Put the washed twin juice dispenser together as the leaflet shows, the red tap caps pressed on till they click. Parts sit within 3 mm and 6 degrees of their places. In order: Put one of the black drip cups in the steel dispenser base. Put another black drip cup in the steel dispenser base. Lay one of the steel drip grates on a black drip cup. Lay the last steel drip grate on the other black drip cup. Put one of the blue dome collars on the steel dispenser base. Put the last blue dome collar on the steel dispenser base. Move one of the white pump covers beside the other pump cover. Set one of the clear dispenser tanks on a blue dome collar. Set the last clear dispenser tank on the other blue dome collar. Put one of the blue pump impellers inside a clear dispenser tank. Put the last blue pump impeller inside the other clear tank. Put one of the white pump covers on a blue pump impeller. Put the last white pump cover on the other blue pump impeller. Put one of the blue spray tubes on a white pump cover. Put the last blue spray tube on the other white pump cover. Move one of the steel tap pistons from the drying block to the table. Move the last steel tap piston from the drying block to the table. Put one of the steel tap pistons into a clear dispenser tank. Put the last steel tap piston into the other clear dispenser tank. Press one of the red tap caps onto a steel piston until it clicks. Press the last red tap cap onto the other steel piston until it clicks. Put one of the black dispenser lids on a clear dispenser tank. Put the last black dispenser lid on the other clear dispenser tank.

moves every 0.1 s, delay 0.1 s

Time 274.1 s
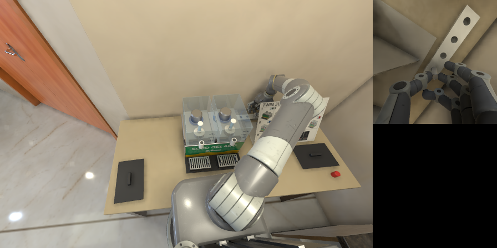C555 R625713424497600504442495582011t500483676i530531678m500517677r470484652e597597339

R500484500
R500483500e502492495
R501479500
R501476500
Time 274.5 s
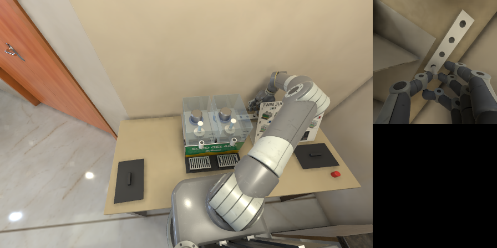C555 R625706424497600504443495582011t500483676i530531678m500517677r470484652e598592337

R499475500
R499476500
R500476500
R501475500
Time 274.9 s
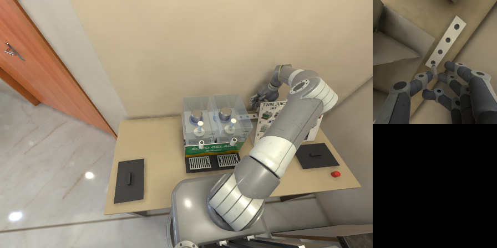C555 R625695424498600505443495582011t500483676i530531678m500517677r470484652e597585335

R500476500
R500476500
R500476500
R500475500
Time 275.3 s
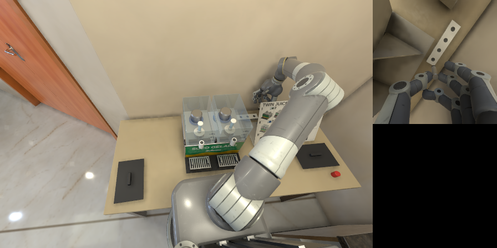C555 R626684424498600505442495582011t500483676i530531678m500517677r470484652e595580334

R499476500
R500476500
R500476500
R500475500
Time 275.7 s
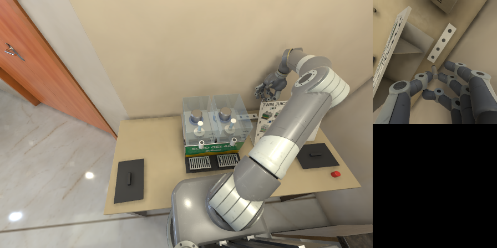C555 R626673424498600505442495582011t500483676i530531678m500517677r470484652e593575332

R499476500
R500476500
R500476500
R500475500
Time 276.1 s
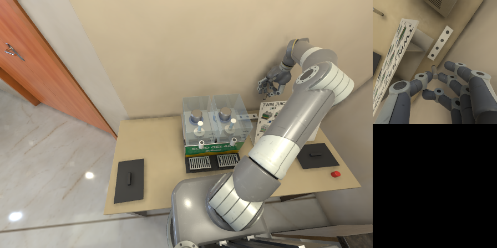C555 R626663424498600505443495582011t500483676i530531678m500517677r470484652e591571331

R500473499
R501471497e499492495
R503467491
R506463482
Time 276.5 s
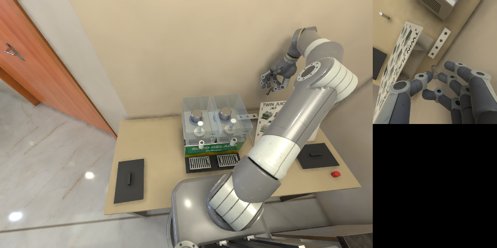C555 R626650423497600505442495582011t500483676i530531678m500517677r470484652e590566328

R508470469
R512481457
R514496450
R514508450
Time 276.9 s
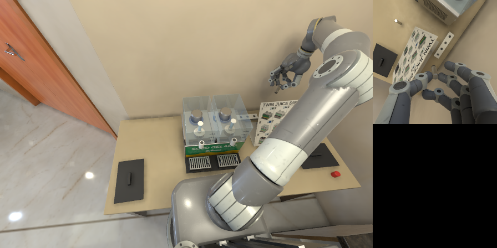C555 R630639408498600505442495582011t500483676i530531678m500517677r470484652e590553314

R513517452
R513521453e506488469
R513525454
R513529456
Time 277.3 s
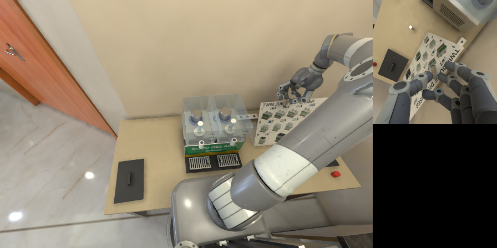C555 R636647386498600505442495582011t500483676i530531678m500517677r470484652e592547300

R511531459
R510534461
R511536462
R510538464
